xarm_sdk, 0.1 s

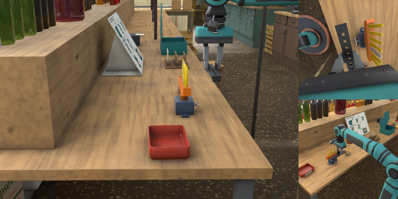R 573 32 1048, 0 0 -100, 98 18 0, 29. Camera 575 1139 1290, 17 -93 -31, -98 -18 -1
arm.set_servo_cartesian([572.8, 32.3, 1048.3, 180.0, -0.1, 100.4])
arm.set_gripper_position(223)

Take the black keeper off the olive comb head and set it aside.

arm.set_servo_cartesian([564.9, 31.7, 986.2, 179.9, -0.1, 100.9])
arm.set_gripper_position(113)
